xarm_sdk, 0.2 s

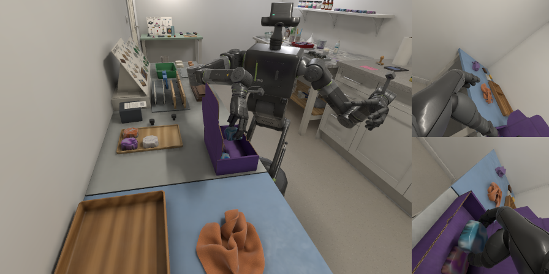R 581 7 115, 23 -26 -94, 77 64 1, 63, tips 14 8 124, 24 86 126, 6 86 125, -10 42 56, -22 42 51. L 440 418 247, 60 -79 -6, -79 -61 3, 96, tips 15 12 123, 21 -106 124, 4 -106 125, -13 -107 122, -28 -104 102. Base. Camera 1331 270 590, -74 -39 -54, -47 88 1
right.set_servo_cartesian([581.0, 6.6, 115.2, 179.5, 20.1, 129.8])
right.set_gripper_position(557)
right.move_thumb(14.5, 8.0, 124.4)
right.move_index(24.0, 86.0, 125.6)
right.move_middle(6.3, 85.9, 125.4)
right.move_ring(-10.4, 42.5, 55.9)
right.move_little(-21.9, 41.5, 51.0)
left.set_servo_cartesian([440.1, 418.0, 247.2, 158.1, -86.1, -30.8])
left.set_gripper_position(850)
left.move_thumb(15.0, 12.0, 123.1)
left.move_index(21.1, -105.6, 124.2)
left.move_middle(4.0, -106.2, 125.3)
left.move_ring(-12.6, -106.9, 121.5)
left.move_little(-28.1, -104.4, 102.2)
base.move(0.0, 0.0, 0.0)

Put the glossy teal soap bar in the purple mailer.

right.set_servo_cartesian([585.0, 8.8, 116.1, 179.0, 20.2, 129.8])
right.set_gripper_position(425)
right.move_thumb(16.1, 29.3, 122.4)
right.move_index(22.5, 74.2, 124.4)
right.move_middle(5.5, 75.9, 124.1)
right.move_ring(-10.6, 42.7, 55.6)
right.move_little(-21.2, 40.6, 51.9)
left.set_servo_cartesian([439.8, 417.5, 247.5, 159.6, -86.1, -32.3])
base.move(0.0, -0.2, 0.0)
